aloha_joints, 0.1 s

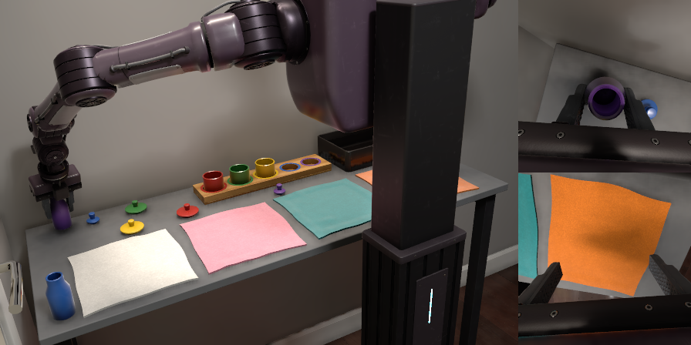R joints 19 106 -44 139 -60 -6 116, 260 -341 154, 0 5 -100, 22 -97 -5, 110. L joints 68 71 -97 63 -40 4 95, 529 589 58, 37 6 -93, 17 -99 0, 45. Torso joints 800. Base. Camera -757 625 646, 83 -39 -41, -45 -89 -7
[1.184, 1.243, -1.693, 1.095, -0.692, 0.078, 1.666, 0.41, 0.334, 1.851, -0.773, 2.430, -1.052, -0.098, 2.018, 1.00, 0.800, 0.000, 0.000, 0.000]

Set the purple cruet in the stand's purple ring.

[1.223, 1.332, -1.667, 1.223, -0.740, 0.029, 1.663, 0.37, 0.334, 1.854, -0.776, 2.432, -1.048, -0.098, 2.018, 1.00, 0.800, 0.000, 0.000, 0.000]
